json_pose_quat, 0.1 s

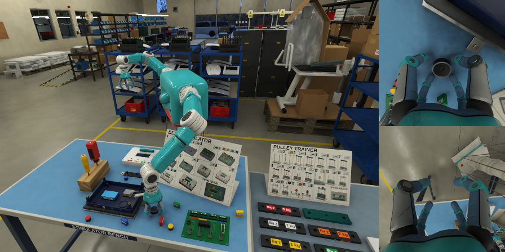R 362 -361 323, -2 0 -100, -13 99 0, 61, tips 0 -37 123, 37 0 123, 0 37 123, -37 0 123. L 342 649 6, 0 0 -100, 65 -76 1, 50, tips 0 32 123, 31 0 123, 0 -32 123, -32 0 123. Base. Camera 383 1369 800, -26 -85 -45, -95 31 -2
{"right": {"position": [0.362, -0.361, 0.323], "rotation": [0.007, 0.066, -0.998, -0.001], "gripper": 0.061, "thumb": [0.000, -0.037, 0.123], "index": [0.037, 0.000, 0.123], "middle": [0.000, 0.037, 0.123], "ring": [-0.037, 0.000, 0.123]}, "left": {"position": [0.342, 0.649, 0.006], "rotation": [0.003, 0.939, 0.344, 0.001], "gripper": 0.050, "thumb": [0.000, 0.032, 0.123], "index": [0.031, 0.000, 0.123], "middle": [0.000, -0.032, 0.123], "ring": [-0.032, 0.000, 0.123]}, "base": [0.000, 0.000, 0.000]}

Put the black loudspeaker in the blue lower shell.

{"right": {"index": [0.038, 0.000, 0.124], "ring": [-0.038, 0.000, 0.123]}, "left": {"position": [0.343, 0.649, 0.006], "gripper": 0.040, "thumb": [0.000, 0.024, 0.123], "index": [0.022, 0.000, 0.123], "middle": [0.000, -0.024, 0.123], "ring": [-0.023, 0.000, 0.123]}}
